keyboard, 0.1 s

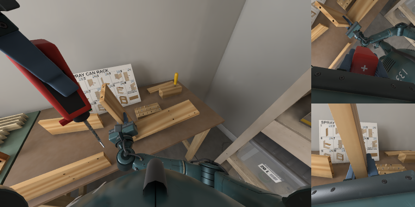R -164 391 338, -29 1 96, 92 -27 28, 18. L -141 75 135, 17 96 20, 77 0 -64, 42. Base. Head 0 42. Camera 569, 0 67 74, 100 0 0

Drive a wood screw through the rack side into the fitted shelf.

R> f1 i2 l6 x18 L> x10
